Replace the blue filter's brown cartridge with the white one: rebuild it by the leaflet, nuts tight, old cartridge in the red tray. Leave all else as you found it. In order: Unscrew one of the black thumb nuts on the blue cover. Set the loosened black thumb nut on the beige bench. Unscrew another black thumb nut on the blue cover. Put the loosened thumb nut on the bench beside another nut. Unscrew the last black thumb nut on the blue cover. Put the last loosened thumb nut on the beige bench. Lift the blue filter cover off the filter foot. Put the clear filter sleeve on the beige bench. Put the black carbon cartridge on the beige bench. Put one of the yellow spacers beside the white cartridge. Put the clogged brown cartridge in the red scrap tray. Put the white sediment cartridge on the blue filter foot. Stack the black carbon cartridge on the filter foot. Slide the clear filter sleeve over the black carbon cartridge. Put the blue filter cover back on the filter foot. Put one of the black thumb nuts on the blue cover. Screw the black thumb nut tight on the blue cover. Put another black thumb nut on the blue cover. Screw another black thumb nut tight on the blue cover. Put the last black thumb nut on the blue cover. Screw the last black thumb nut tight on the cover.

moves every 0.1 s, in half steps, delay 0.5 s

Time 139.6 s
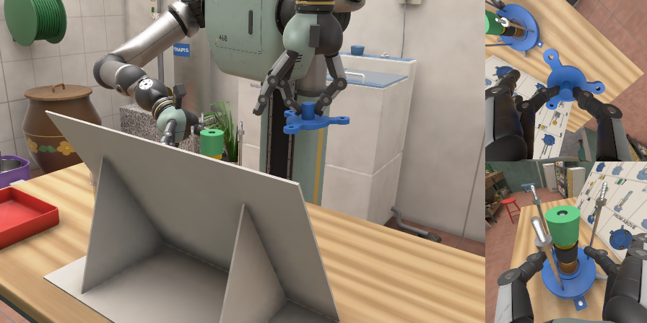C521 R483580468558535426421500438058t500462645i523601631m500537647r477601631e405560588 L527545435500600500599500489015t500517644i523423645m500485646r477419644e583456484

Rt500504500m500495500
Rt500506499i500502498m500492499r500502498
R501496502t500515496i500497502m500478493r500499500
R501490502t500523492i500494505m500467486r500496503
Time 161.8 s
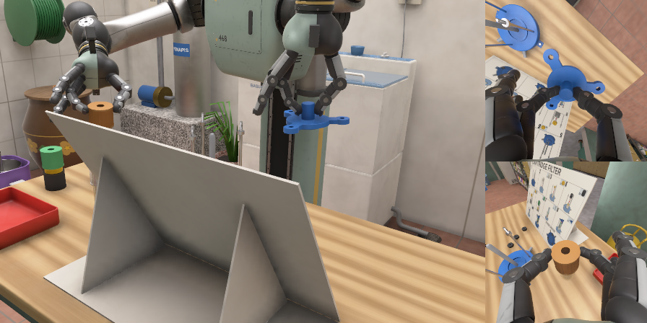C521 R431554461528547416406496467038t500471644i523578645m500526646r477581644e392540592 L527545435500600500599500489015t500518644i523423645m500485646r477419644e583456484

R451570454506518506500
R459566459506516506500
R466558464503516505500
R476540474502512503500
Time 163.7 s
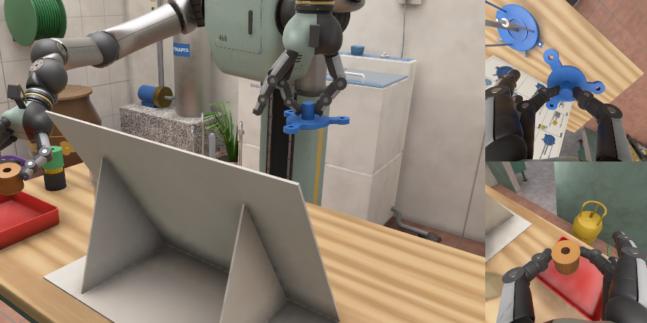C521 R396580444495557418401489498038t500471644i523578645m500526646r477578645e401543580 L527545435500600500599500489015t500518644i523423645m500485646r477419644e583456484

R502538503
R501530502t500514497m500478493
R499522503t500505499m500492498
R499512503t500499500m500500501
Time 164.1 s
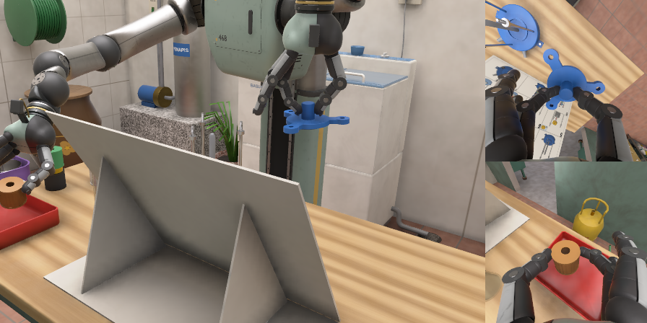C521 R396588444495557418401489498038t500471644i523578645m500526646r477578645e402546580 L527545435500600500599500489015t500518644i523423645m500485646r477419644e583456484

Rm500501500
Rt500499500
Rm500500499
R500498504t500497500m500502500
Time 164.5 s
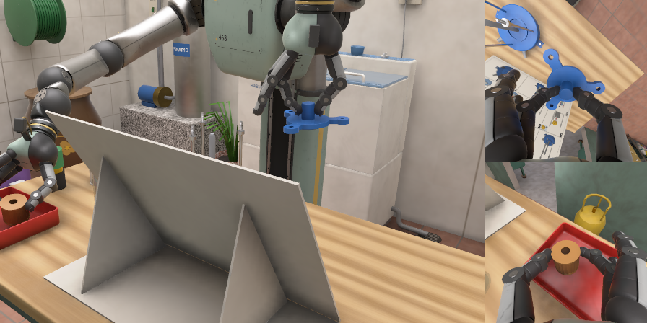C521 R396596444495557418401489498039t500470645i523578645m500527646r477578645e404549579 L527545435500600500599500489015t500518644i523423645m500485646r477419644e583456484

Rt500494500i500508496m500506500r500508496
Rt500494500i500514492m500506500r500514492
Rt500497500i500517490r500514492
Ri500513491m500502500r500513492
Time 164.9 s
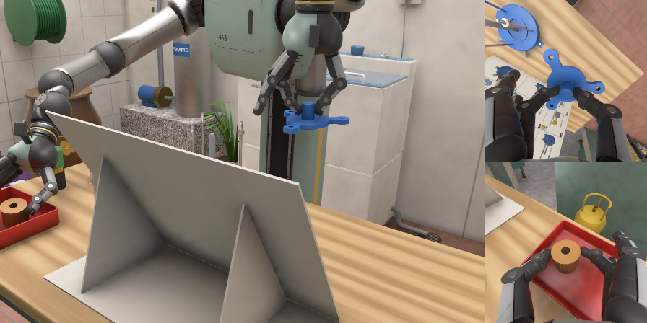C521 R396597444495557418401489498043t500469645i523578645m500529647r477578645e405550579 L527545435500600500599500489015t500518644i523423645m500485646r477419644e583456484

Ri500511491r500510493
Ri500508494r500509494
Rr500507495
R501490502i500503498
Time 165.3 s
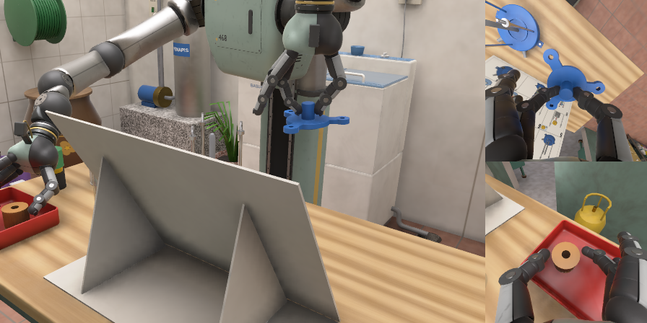C521 R396597444495557418401489499052t500464645i523587641m500534646r477587640e404550580 L527545435500600500599500489015t500518644i523423645m500485646r477419644e583456484

R501480502i500501499
R499466503r500501499
R501452506t500498500m500502500
R506442515e483478510 Lt500483493
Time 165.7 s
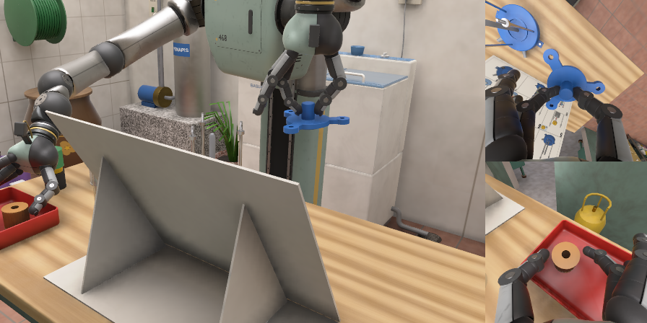C521 R396598444495557418401489499054t500464645i523601631m500535646r477599632e404550580 L527545435500600500599500489015t500518644i523423645m500485646r477419644e583456484

R513438527497504499500i500502498
R521440546495508498500e482518542
R531448563493512499500e492548555
R537462578493514499500i500503497e506572565
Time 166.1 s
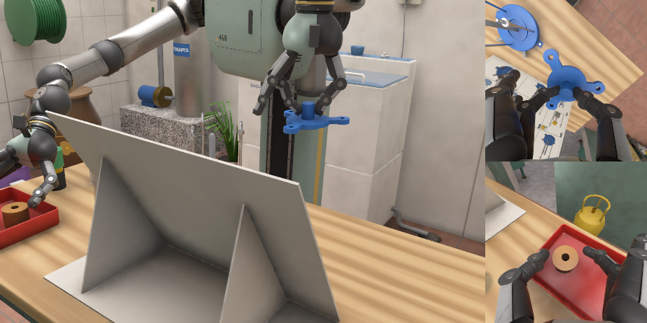C521 R396593444495557418401489499054t500464645i523601630m500535646r477601631e404549580 L527545435500600500599500489015t500518644i523423645m500485646r477419644e583456484

R540472588490514499500e516578569
R541486594490516499500e524580576
R542494596490516499500e523568579
R542498596490516499500e514548584
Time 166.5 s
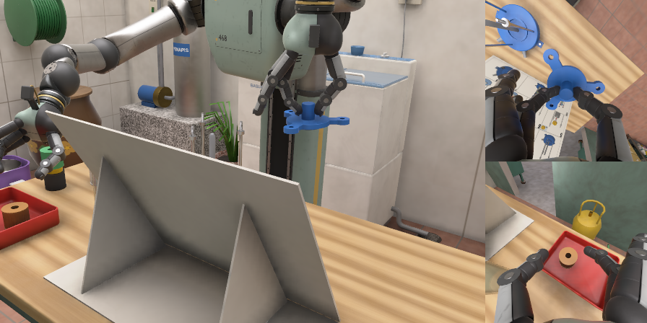C521 R399580451491555417401489503057t500462645i523601631m500536646r477601630e399548586 L527545435500600500599500489015t500518644i523423645m500485646r477419644e583456484

R542500596490516499500e508532585
R544502597489516497500e506524586
R544504595489516497500e503512583
R537510578492514498500e499500569
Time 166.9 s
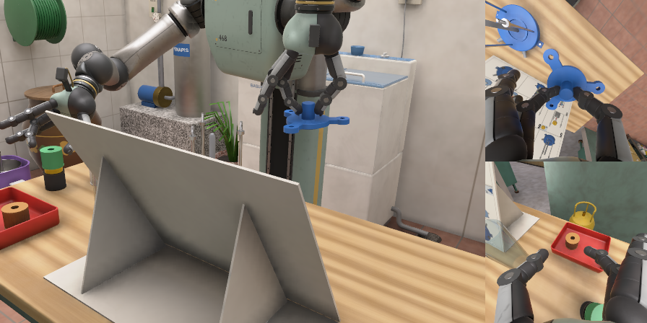C521 R408575470482549415402490515057t500462645i523601631m500536646r477601630e402564601 L527545435500600500599500489015t500518644i523423645m500485646r477419644e583456484

R529516560493512499500e497494548
R525522553493510499500e507504533
R521530550495510498500e529530523
R519540547495512498500e555554520
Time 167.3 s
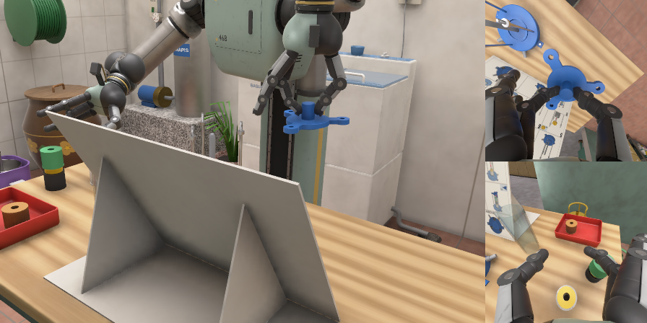C521 R416575490472543414404493528057t500462645i523601631m500536646r477601630e404572620 L527545435500600500599500489015t500518644i523423645m500485646r477419644e583456484

R518546545493512499500e565556519
R518552545491512500500
R518556545491514500500
R513546536494512501500
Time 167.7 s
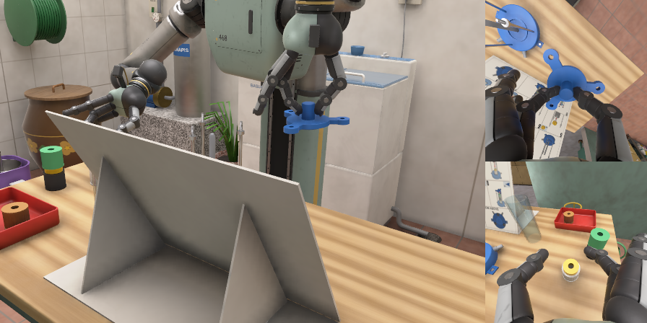C521 R423579503466540415407496536057t500462645i523601631m500536646r477601630e404573632 L527545435500600500599500489015t500518644i523423645m500485646r477419644e583456484

R509530525496508500500
R504514511
hold
R501500502
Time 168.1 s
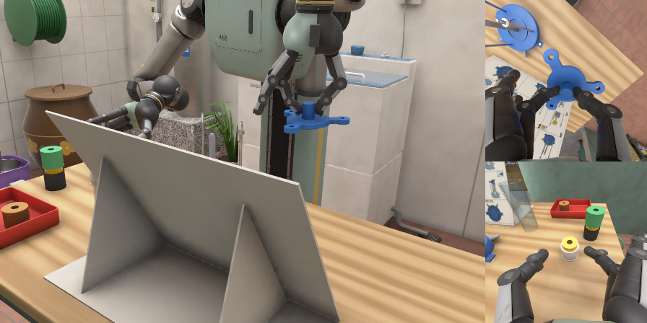C521 R427589513460536416410499543057t500462645i523601631m500536646r477601630e416582637 L527545435500600500599500489015t500518644i523423645m500485646r477419644e583456484

hold
hold
hold
hold
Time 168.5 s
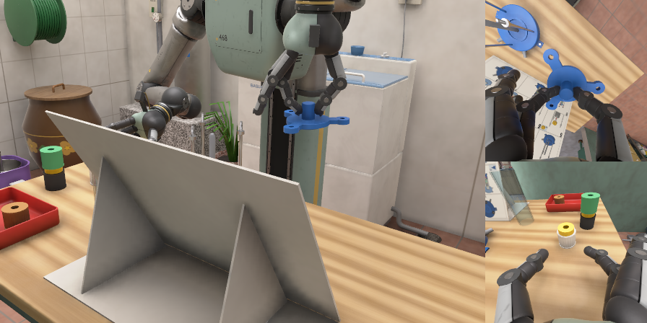C521 R428595517456534417412500547057t500462645i523601631m500536646r477601630e423587641 L527545435500600500599500489015t500518644i523423645m500485646r477419644e583456484

R496504497
R492510490
R483516477500502500500
R476520465e483494473
R473516456
R473508451
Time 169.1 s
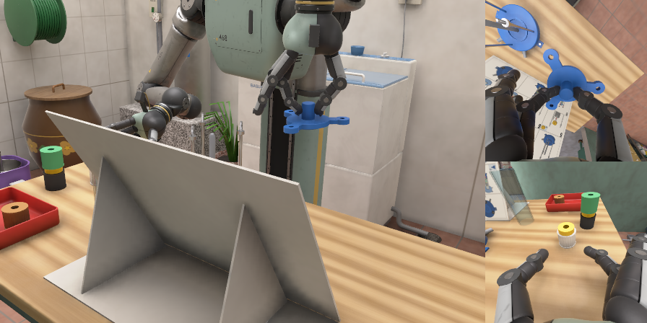C521 R428595517456534417412500547057t500462645i523601631m500536646r477601630e423587641 L527545435500600500599500489015t500518644i523423645m500485646r477419644e583456484

R477504458
R481500470t500502500i500502498m500498500
R489498481t500505500m500495500
R495498491t500508500m500492500
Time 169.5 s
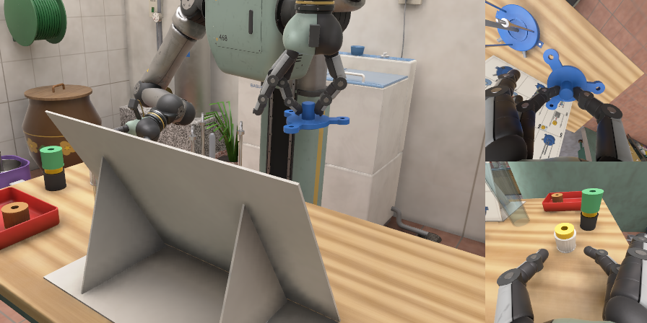C521 R424599511455534418412500548057t500462645i523601631m500536646r477601630e421586638 L527545435500600500599500489015t500518644i523423645m500485646r477419644e583456484

R497498499t500504500m500497500
Rt500506499i500502499m500490498r500500499
Rt500501500i500503497m500499500r500501499
R501498502t500504500m500497500
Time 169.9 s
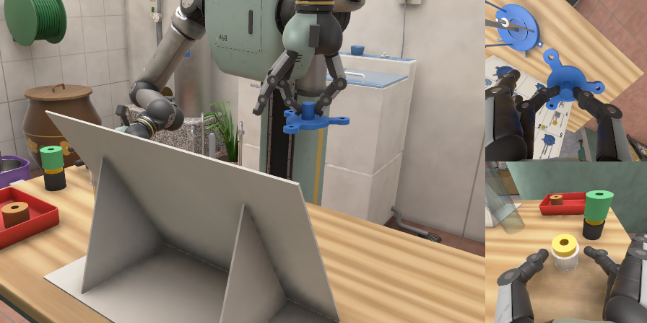C521 R419600502455534418412500548056t500462645i523600631m500536646r477601630e419585632 L527545435500600500599500489015t500518644i523423645m500485646r477419644e583456484

Rt500506499i500501499m500492499
Rt500514497i500495504m500478494r500499500
R499492503t500522493i500494505m500466487r500496503
R501482502t500522493i500494505m500467486r500494505e490494494
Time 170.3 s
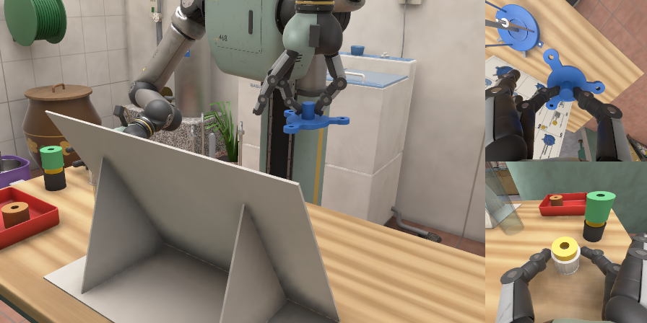C521 R419600501455534418412500548043t500468644i523600631m500528646r477600631e419585631 L527545435500600500599500489015t500518644i523423645m500485646r477419644e583456484

R507466496500496500500t500524492i500494505m500466486r500495504
R516452487500490500500t500523493i500493505m500468487r500497502
R527440474500482500500t500522494i500493505m500469488r500497502
R539434460500474500500t500521494i500493504m500470489
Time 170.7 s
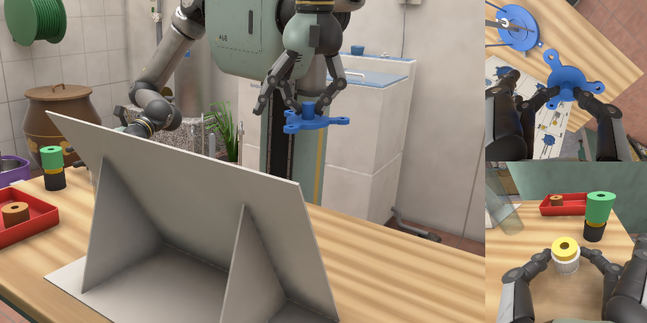C521 R419600501455534418412500548039t500470645i523600631m500527646r477598633e419585631 L527545435500600500599500489015t500518644i523423645m500485646r477419644e583456484

R549432448500466500500t500520494i500493504m500471489r500497502e462468473
R555434442500462500500t500519494i500493504m500472489r500497502e463466463
R556436444500460500500t500517495i500493504m500473490e471470452
R557436443499460498500i500494503m500474491e477470437
